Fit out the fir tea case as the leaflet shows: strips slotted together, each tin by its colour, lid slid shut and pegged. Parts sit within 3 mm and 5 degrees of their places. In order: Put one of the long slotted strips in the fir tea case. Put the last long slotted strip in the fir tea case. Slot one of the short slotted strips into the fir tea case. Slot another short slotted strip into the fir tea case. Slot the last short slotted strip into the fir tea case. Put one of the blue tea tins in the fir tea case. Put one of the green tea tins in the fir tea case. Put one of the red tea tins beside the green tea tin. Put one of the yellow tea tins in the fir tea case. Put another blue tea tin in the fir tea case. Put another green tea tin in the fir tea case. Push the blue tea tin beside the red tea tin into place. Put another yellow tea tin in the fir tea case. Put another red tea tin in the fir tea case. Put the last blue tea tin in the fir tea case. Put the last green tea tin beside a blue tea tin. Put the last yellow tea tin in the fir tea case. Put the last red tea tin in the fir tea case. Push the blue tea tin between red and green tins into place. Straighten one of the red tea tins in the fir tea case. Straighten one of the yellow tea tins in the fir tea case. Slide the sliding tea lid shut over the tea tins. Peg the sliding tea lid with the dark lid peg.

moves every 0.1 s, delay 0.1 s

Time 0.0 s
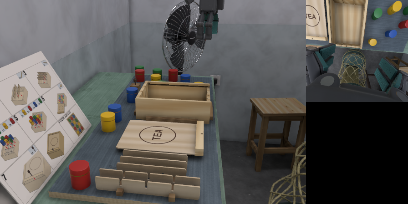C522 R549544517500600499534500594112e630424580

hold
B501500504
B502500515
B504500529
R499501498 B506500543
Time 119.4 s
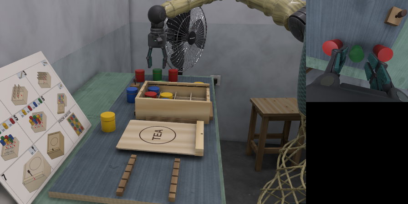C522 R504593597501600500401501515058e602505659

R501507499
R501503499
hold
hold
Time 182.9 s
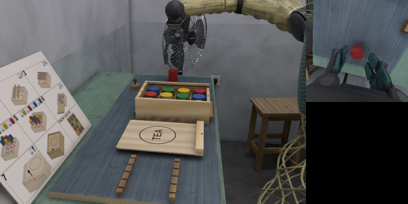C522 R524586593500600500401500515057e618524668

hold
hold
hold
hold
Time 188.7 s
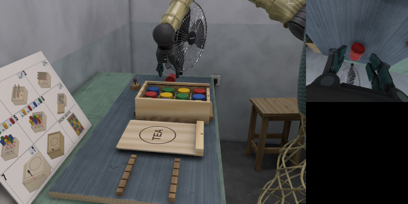C522 R519594572514582556403500524066e566482625

hold
hold
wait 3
R502503503499500500500
R503507506498499501500
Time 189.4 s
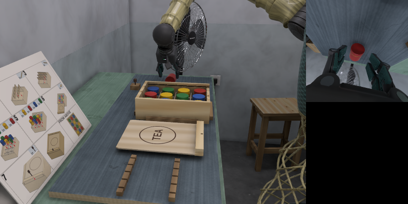C522 R518594572514582556403500524066e566482625

R504512510e506510512
R504515511499499500500e505512512
R503516511
R502514509
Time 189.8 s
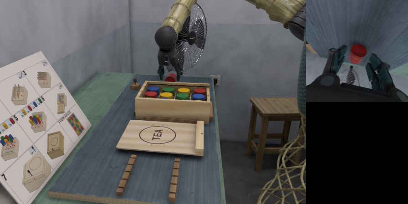C522 R520599576513583554403500523066e568486630

R502509506
R501505503
R501502501
hold
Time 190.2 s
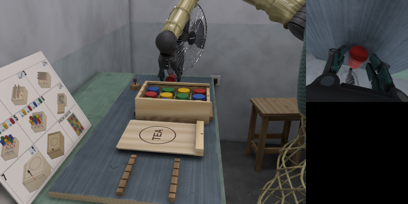C522 R521603579513583554403500523066e568488631

R500500499500500500460
R500500499500500500460
R500499500500500500460
R501499500500500500460
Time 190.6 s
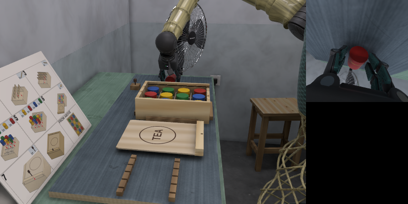C522 R521604579513583554403500523052e568488631

R501499499500500500490
R500500499500500500490
R500500499500500501490
hold
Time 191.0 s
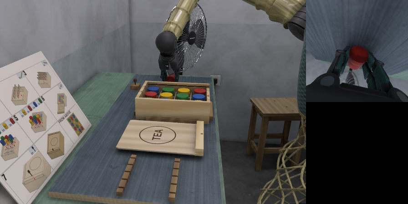C522 R521604579513583554403500523045e568488631

R500499500500500500500
hold
hold
hold
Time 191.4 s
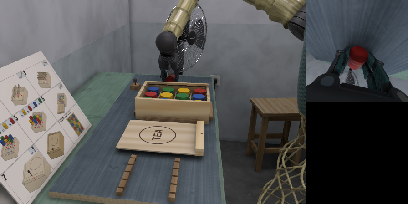C522 R521603579512583554403500523045e569488631

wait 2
R501494499
R501487499
R501478499e509494506
R500471499e512493508
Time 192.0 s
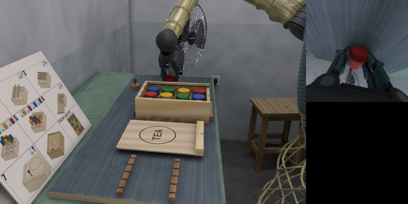C522 R521601579512583554403500523045e570487632

R500468499498500500500
R500468498495500500500
R500476495490500501500
R500486493485500503500
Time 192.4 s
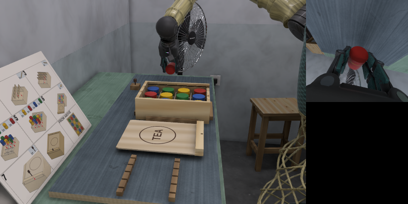C522 R520588578512586550403500522045e577484636

R499493492483499503500e527522529
R499496492482499503500
R498497492482499503500
R498497491481499503500
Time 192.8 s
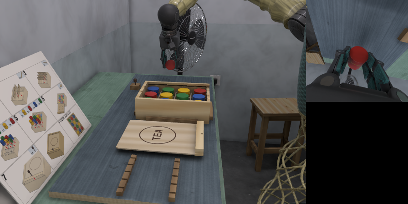C522 R520584575508596528402502521045e587491647

R499499491481500503500
R499499492481500504500
R499499492481499504500
R499499491482499504500
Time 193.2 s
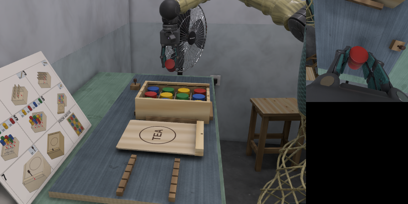C522 R519583571503600501402503520045e598503657

R499500491482499504500
R499500491481499504500
R499500492481499504500
R499500492482499503500
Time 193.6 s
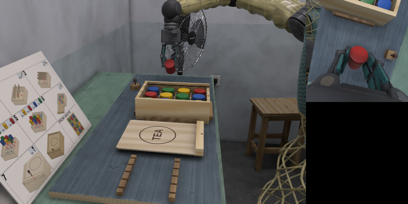C522 R519583567498596473402503518045e608516664

R499501491482500503500
R499501491481500504500
R499502491481499505500
R499502492481499504500
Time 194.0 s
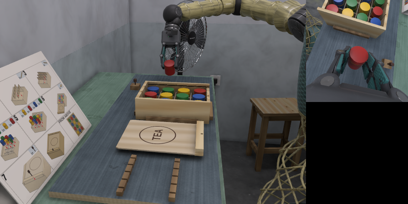C522 R518583564494585448401503516045e616528668

R499504492482500504500
R499505491482500504500
R500508492484499504500
R500512494487499503500
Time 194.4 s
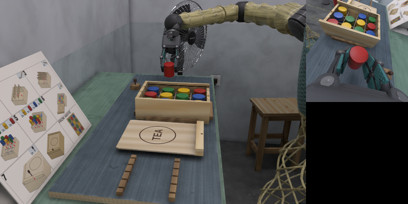C522 R518584560490568427401501515045e622536670

R500518496492500502500
R500522499
R500524500
R500523499500500500500
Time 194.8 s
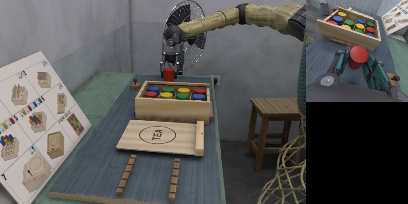C522 R517592559488557419401500514045e623538670

R500519499
R501514499
R501509499
R500506500
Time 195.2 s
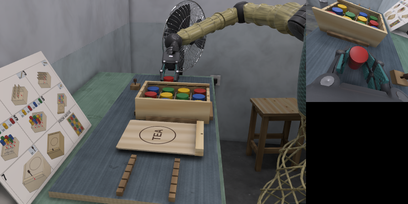C522 R517600559488557419401500514045e621536669

R500503500
hold
hold
hold
hold
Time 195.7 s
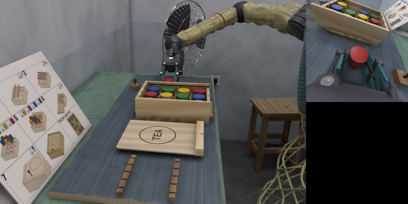C522 R517602559488557419401500514045e621536669

R500499499500500500515
hold
hold
hold
hold
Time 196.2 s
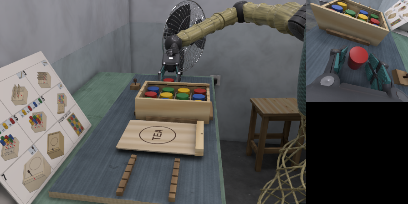C522 R517602559488557419401500514060e620536669

hold
R501494500
R501486500
R500477499
R500471498
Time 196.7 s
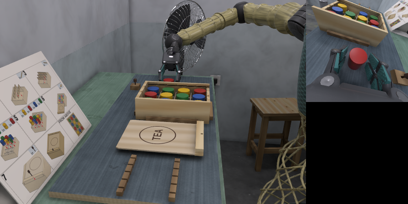C522 R518599559488557419401500515060e622537669

R501469499
R501470500
R500473499504500499500
R500478497508500498497
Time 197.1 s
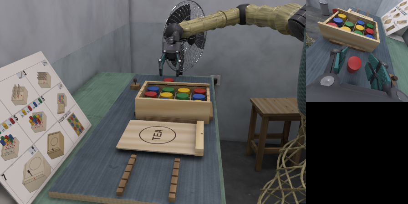C522 R518587559488558419401500515060e625539670

R500485496513500498500
R500491496517500498500
R499494497518500497500
R499497497518500497500
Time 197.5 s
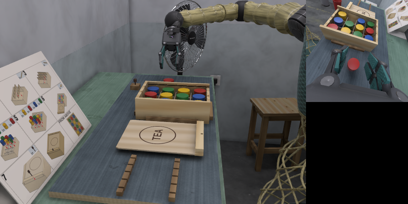C522 R517580558490572431401500515057e620533669

R500499497519500497500
R501500497519500497500
R500500497519500497500
R500500497519500497500e472464484
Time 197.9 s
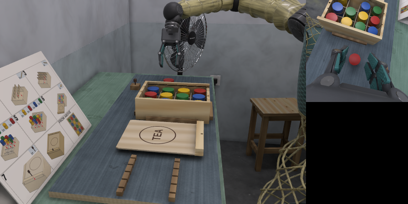C522 R517579557493588453401500515057e610519665

R500502497519500497500
R500503497518500497500
R500504497518500497500
R500507497517500498500
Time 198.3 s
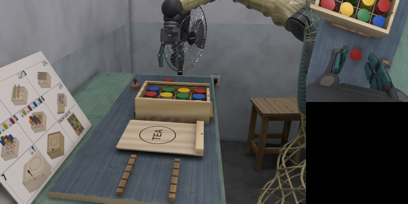C522 R517580556497598479401500514057e598503657

R500509498513500498500
R501510499508500498500
R500508500504500499500
R500506499502500500500
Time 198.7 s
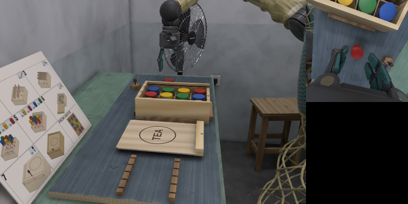C522 R517584556500600498401500515057e588492648

hold
hold
hold
hold
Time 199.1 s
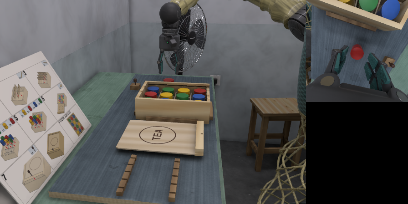C522 R517586556500600500401500514057e586491647

hold
R500504500
R500508500
R500514500e497507501
R500517500
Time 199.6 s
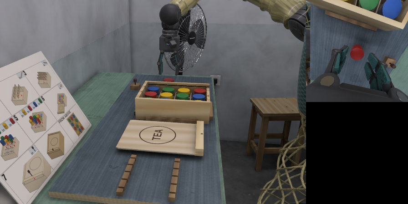C522 R517588556500600500401500514057e586492647

R500515500
R500511500
R500507500
R500504500
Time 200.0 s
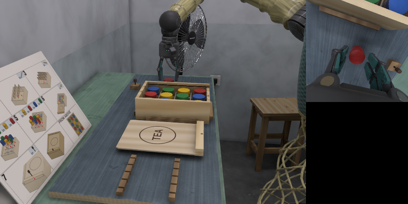C522 R517594556500600500401500515057e584494646

hold
hold
R500500499500500500460
R500500499500500500460
